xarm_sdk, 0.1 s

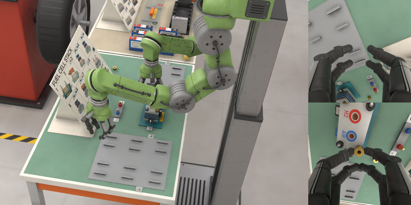R 297 3 92, 0 0 -100, 96 27 0, 16, tips 18 -16 147, 18 16 146, -18 5 143, -18 -8 144. L 444 295 107, 2 1 -100, 91 -42 2, 28, tips 18 22 147, 18 -22 147, -18 -22 147, -18 22 146. Base. Camera 117 1385 1296, 8 -73 -67, -99 -16 5
right.set_servo_cartesian([297.2, 3.1, 91.8, -179.9, -0.1, 105.5])
right.set_gripper_position(107)
right.move_thumb(18.3, -16.4, 146.6)
right.move_index(18.4, 15.5, 146.4)
right.move_middle(-18.4, 5.0, 143.3)
right.move_ring(-18.4, -7.6, 143.5)
left.set_servo_cartesian([444.3, 295.3, 107.4, 179.0, -1.2, 65.2])
left.set_gripper_position(188)
left.move_thumb(18.4, 22.0, 146.5)
left.move_index(18.4, -21.9, 146.5)
left.move_middle(-18.4, -22.1, 146.7)
left.move_ring(-18.4, 21.9, 146.4)
base.move(0.0, 0.0, 0.0)

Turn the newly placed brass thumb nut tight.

right.set_servo_cartesian([303.1, 6.7, 92.3, -179.8, -0.1, 128.0])
right.set_gripper_position(117)
right.move_thumb(18.3, -17.4, 146.6)
right.move_index(18.4, 16.0, 146.2)
right.move_middle(-18.4, 6.9, 143.3)
right.move_ring(-18.4, -8.0, 143.1)
left.set_servo_cartesian([444.3, 295.1, 107.4, 179.0, -1.2, 65.2])
left.move_thumb(18.4, 22.1, 147.2)
left.move_index(18.4, -22.2, 146.6)
left.move_middle(-18.4, -22.2, 146.2)
left.move_ring(-18.4, 22.3, 146.5)
base.move(-0.1, 0.0, 0.0)
